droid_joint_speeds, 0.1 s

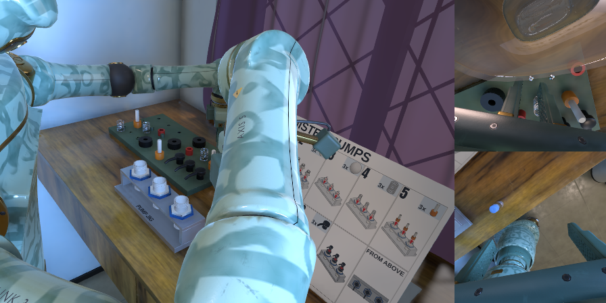R joints 126 53 -82 116 -117 134 -163, 441 -233 283, 0 0 -100, 0 -100 0, 110. L joints 83 43 -59 66 110 -120 44, 629 380 66, 0 0 -100, -24 -97 0, 24. Torso joints 198. Base. Camera 275 -570 614, 32 80 -50, 94 -33 8

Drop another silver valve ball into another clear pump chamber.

[0.00, 0.00, 0.00, 0.00, 0.00, 0.00, 0.00, 0.00, -0.07, -0.01, 0.01, 0.01, -0.07, 0.09, -0.04, 0.78, 0.000, 0.000, 0.000, 0.00]
